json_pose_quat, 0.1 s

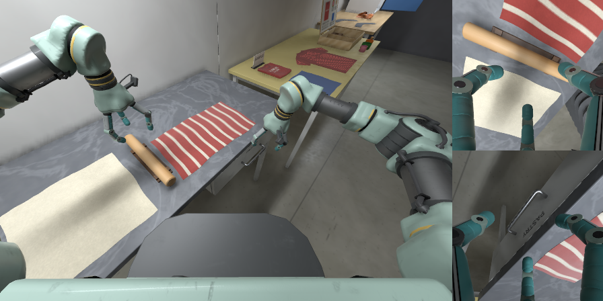R 561 -162 914, 13 17 -98, 55 81 21, 90, tips 0 -58 147, 44 25 147, -44 25 147. L 488 303 1044, 0 0 -100, 21 -98 0, 81, tips 0 54 147, 39 -23 147, -39 -23 147. Base. Head 0 50. Camera 103 0 1398, 64 0 -77, 0 -100 0
{"right": {"position": [0.561, -0.162, 0.914], "rotation": [0.037, 0.294, 0.950, 0.101], "gripper": 0.090, "thumb": [0.000, -0.058, 0.147], "index": [0.044, 0.025, 0.147], "middle": [-0.044, 0.025, 0.147]}, "left": {"position": [0.488, 0.303, 1.044], "rotation": [0.001, 0.995, 0.104, -0.001], "gripper": 0.081, "thumb": [0.000, 0.054, 0.147], "index": [0.039, -0.023, 0.147], "middle": [-0.039, -0.023, 0.147]}, "base": [0.000, 0.000, 0.000], "head": [-0.001, 0.874]}

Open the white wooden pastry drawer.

{"right": {"position": [0.579, -0.176, 0.855], "rotation": [0.044, 0.352, 0.927, 0.122], "gripper": 0.097, "thumb": [0.000, -0.059, 0.147], "index": [0.051, 0.029, 0.146], "middle": [-0.051, 0.029, 0.146]}, "left": {"position": [0.498, 0.303, 1.040], "rotation": [0.001, 0.990, 0.139, -0.002], "gripper": 0.063, "thumb": [0.000, 0.045, 0.147], "index": [0.030, -0.018, 0.147], "middle": [-0.030, -0.018, 0.147]}}
